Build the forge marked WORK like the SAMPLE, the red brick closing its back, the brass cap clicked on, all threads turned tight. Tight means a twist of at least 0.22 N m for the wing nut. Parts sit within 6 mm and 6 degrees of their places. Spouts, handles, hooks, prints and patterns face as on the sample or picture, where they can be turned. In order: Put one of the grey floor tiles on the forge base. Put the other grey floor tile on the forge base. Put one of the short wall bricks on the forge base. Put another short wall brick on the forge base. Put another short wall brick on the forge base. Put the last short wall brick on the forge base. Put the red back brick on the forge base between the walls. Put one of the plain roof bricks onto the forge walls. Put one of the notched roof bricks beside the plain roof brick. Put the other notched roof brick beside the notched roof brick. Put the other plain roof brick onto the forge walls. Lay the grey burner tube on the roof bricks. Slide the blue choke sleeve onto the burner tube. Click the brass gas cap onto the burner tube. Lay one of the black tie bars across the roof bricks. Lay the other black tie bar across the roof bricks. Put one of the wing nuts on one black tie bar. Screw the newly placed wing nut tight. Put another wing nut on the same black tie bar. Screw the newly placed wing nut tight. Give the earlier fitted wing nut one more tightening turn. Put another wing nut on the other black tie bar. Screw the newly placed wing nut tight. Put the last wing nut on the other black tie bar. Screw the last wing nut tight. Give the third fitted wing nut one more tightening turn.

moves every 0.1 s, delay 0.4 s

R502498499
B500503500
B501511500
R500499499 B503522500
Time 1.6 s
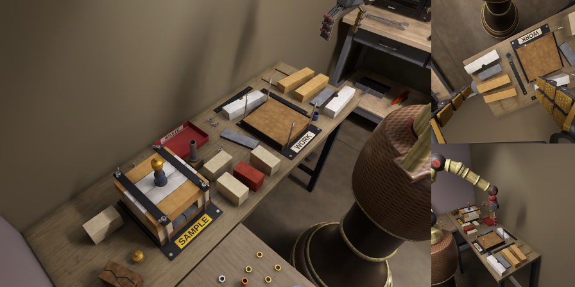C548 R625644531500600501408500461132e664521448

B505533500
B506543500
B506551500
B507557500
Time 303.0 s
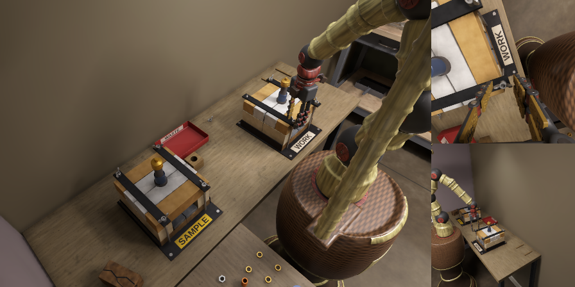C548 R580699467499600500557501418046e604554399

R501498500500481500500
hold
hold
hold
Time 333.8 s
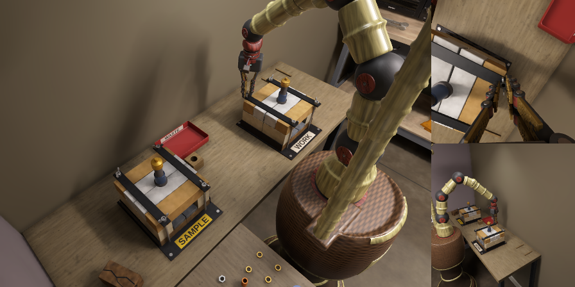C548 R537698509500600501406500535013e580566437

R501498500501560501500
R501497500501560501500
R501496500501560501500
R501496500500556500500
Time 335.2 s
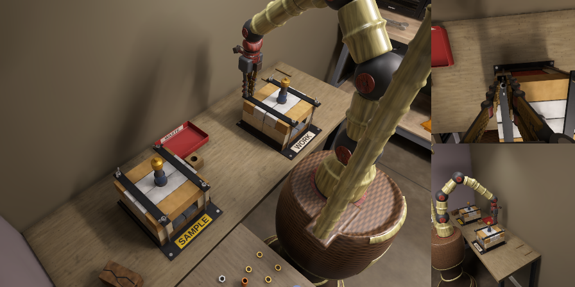C548 R537698509500600501573500569013e580566437

hold
hold
hold
hold
hold
hold
R501498499500500500532
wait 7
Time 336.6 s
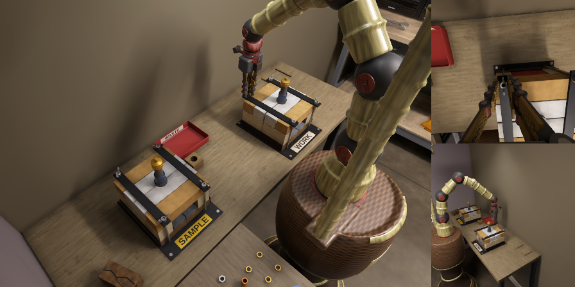C548 R537698509500600501573500569023e580566437

R501499500500497500500
R501498500500478500500
R501497500500455500500
R501496500501441500500
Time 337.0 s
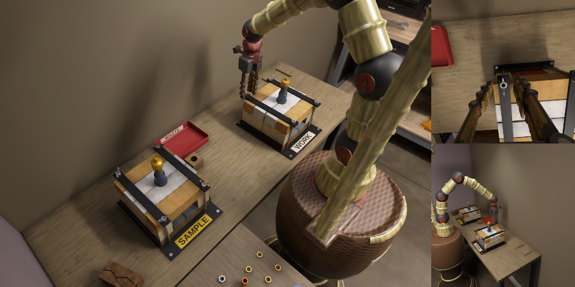C548 R537698509500600501573500569045e580566437

R501497499501437500500
R501499499500437500500
R501500499499437500500
R501499500500437500500
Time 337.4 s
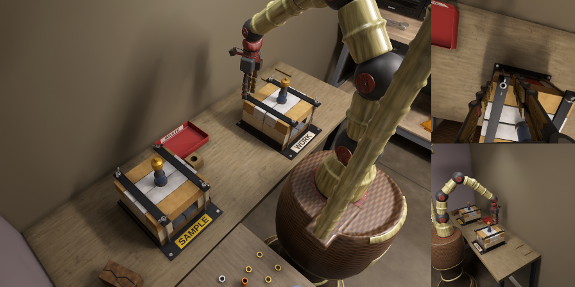C548 R537698510500600501538499592045e580566437

R501498500500437500500
R502498499500438500500
R502499499500438500500
R501499499500437500500
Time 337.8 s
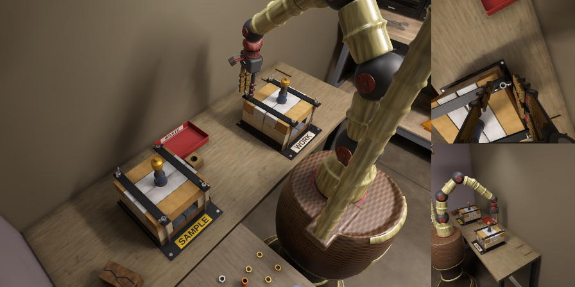C548 R537698509499600501451499587045e580566437

R501499499501437500500
R501499499501437500500
R501499499500437499500
R501499499500437499500
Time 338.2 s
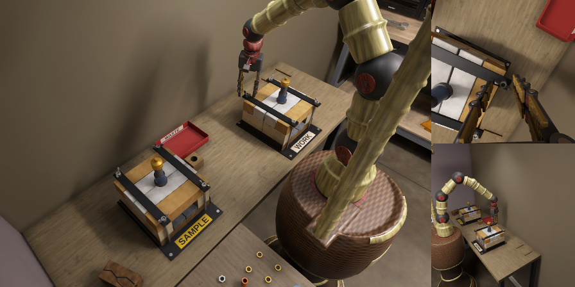C548 R537698510499600501401499516045e581565437

R500499500500437500500
R501499500500438500500
R501499499500438500500
R501499499500437500500
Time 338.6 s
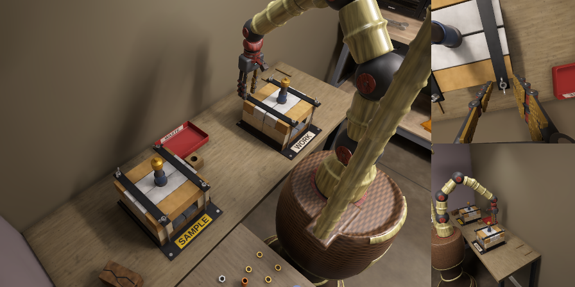C548 R537698509500600501426500432045e581566436

R501499499501437500500
R501499500501437500500
R501499499500437500500
R501499499500437500500
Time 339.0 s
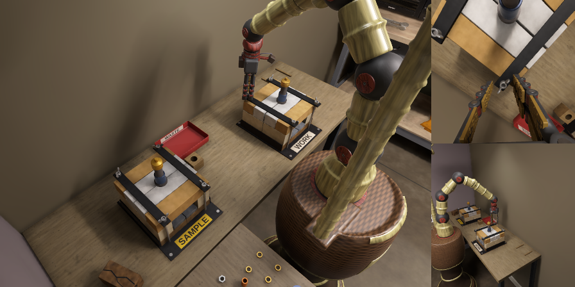C548 R537698509499600501507501400045e580566437

R501499499500438500477
R501498499500438500500
R501498500500440500472
R501499500501459500500
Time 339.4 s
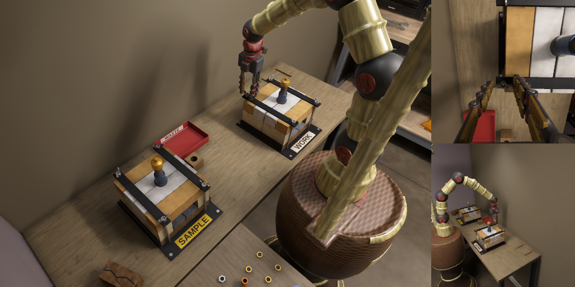C548 R537698509499600501582501443045e580566437

R501499499
R501498499500497500500
hold
hold
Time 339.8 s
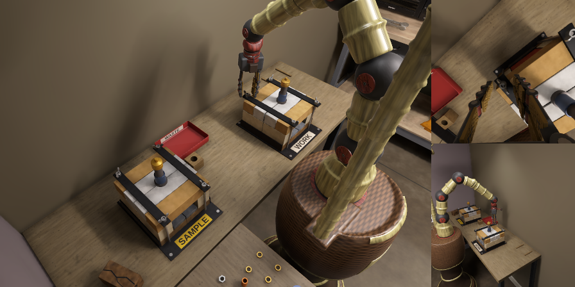C548 R537698510499600501597500525045e580566437

R500499499
hold
hold
R500499499500504500482
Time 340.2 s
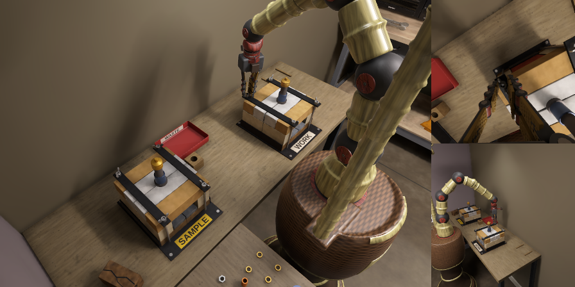C548 R537698510500600501595500532017e580566437

R501499499500525500500
R501499499500548501500
R500498499500560501500
R501498499500563500500
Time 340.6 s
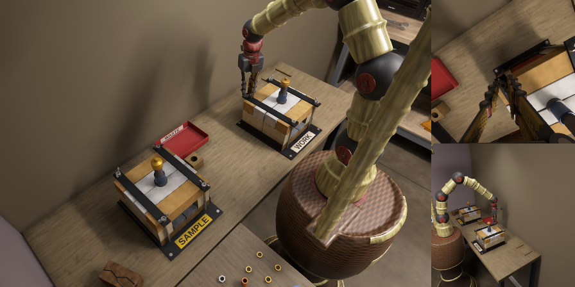C548 R537699510500600501595500531017e580566437

R501498499500563500500
R501498499500563500500
R501498499499563500500
R501498499499563500500
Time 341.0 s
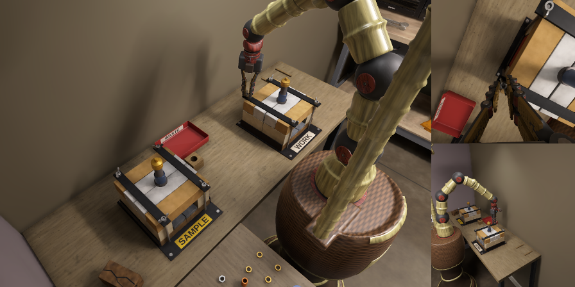C548 R537699510499600501594501466014e581566437

R501498499500563500500
R500498499500563500500
R500498499500563501500
R500498499500563501500
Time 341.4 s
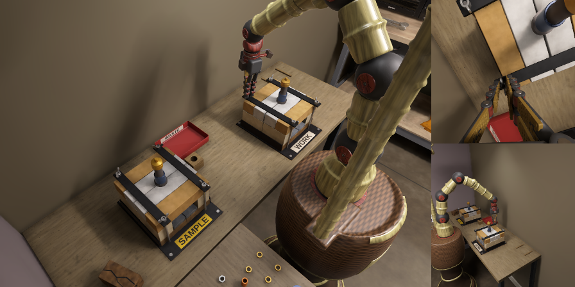C548 R537699510499600501531501405013e580566437

R500497500500563501500
R500497500500563501500
R500497500500563501500
R500497500500563501500
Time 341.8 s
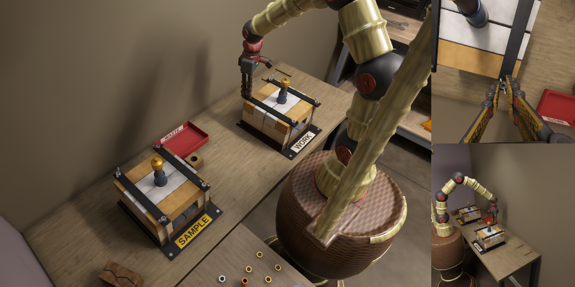C548 R537699509500600501445501416013e580566437

R500497500500563501500
R500497500501563501500
R501497500501563501500
R501497500501563501500
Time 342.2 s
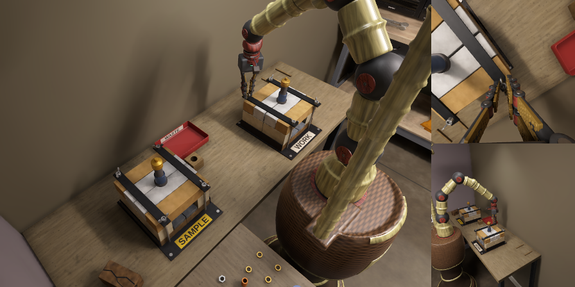C548 R537699509500600501400500491013e580566437

R501497500501563501500
R501497500501563501500
R501497500500563501500
R501497500500563500528
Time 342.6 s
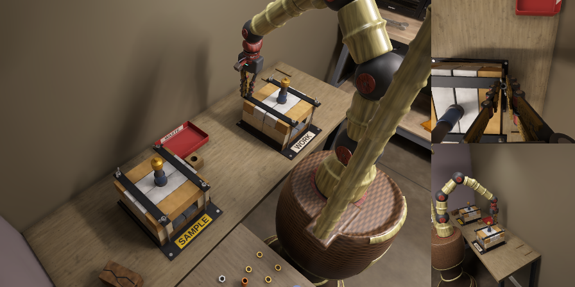C548 R537699509500600501431499572013e580566437

R501497500500563500500
R502497500501559500533
R502497500501538500500
R502497500500515500500
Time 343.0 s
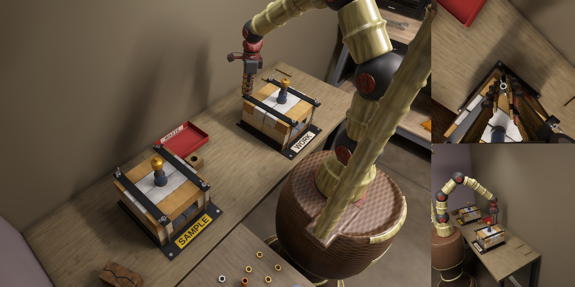C548 R537699509499600500514500599013e580566437

hold
R501499499500500500500
hold
hold
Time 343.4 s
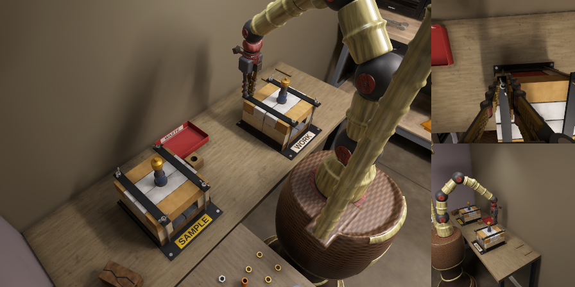C548 R537698510499600501572500569018e581566437

hold
R501499499
hold
hold
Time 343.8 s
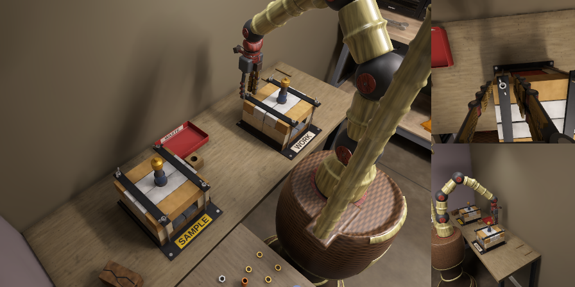C548 R537698510499600501573500568046e581566437

hold
R501498499500475500500
R501498499500450500500
R501499500500438500500
R501499500500438500500
R501499499500437500500
R501498499500437500500
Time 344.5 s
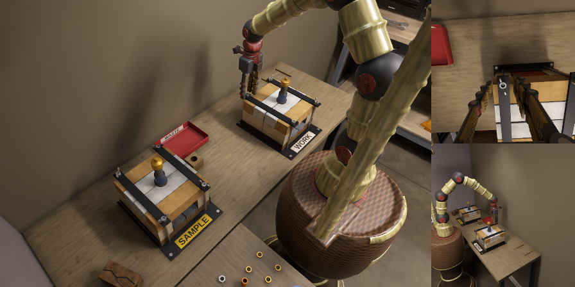C548 R537699509499600501564500577046e581566437

R501498499500437500500
R501498499501437500500
R501498499501437500500
R501498499500438500500
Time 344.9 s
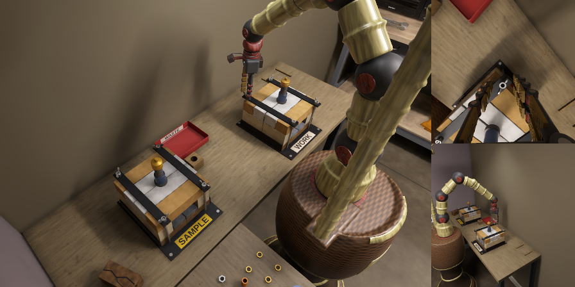C548 R537699510499600501481499598046e580566437

R501499500500438500500
R501499500500437500500
R501499500500437499500
R501498499500437499500
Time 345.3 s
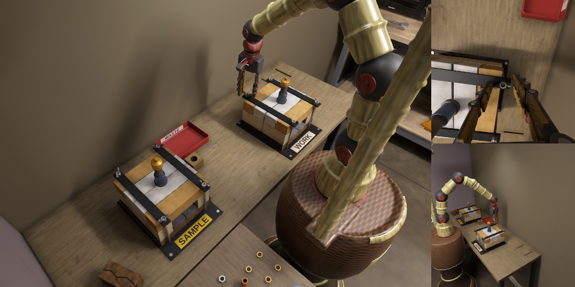C548 R537698509499600501411499545046e581566436

R501498499500437500500
R501498499500437500500
R501499500501438500500
R500499499501438500500
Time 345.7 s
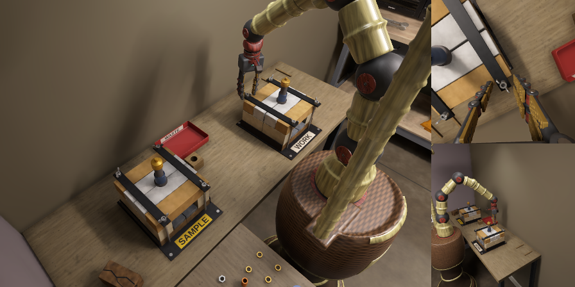C548 R537699510499600501409500459046e581566437

R501498499500437500500
R501498499500437500500
R501499500500437500500
R501499500500437500500
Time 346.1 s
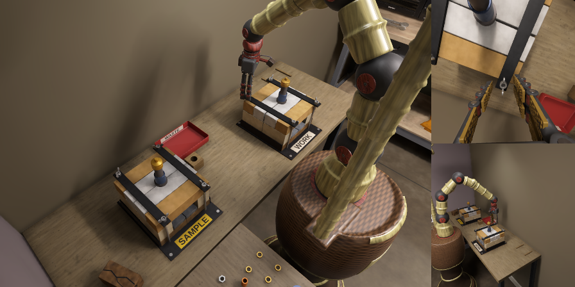C548 R537699510500600501476501403046e581566437

R501498499500437500500
R501498499501438500476
R501498499501438500500
R501499499500441500472
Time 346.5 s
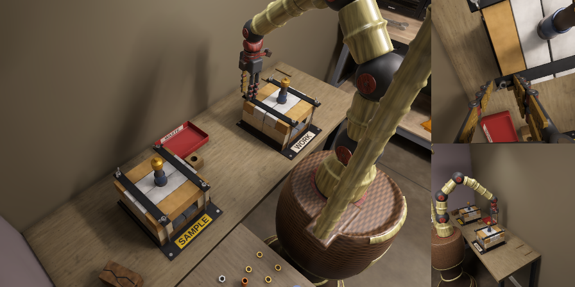C548 R537699509499600501561501421046e581566437

R500499499500462500500
R501499500500485500500
hold
R501498499
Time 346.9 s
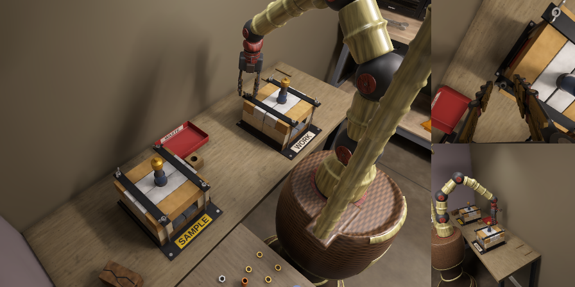C548 R537699509499600501600501498046e581566436

hold
R499498500500501500497
R500498500
hold
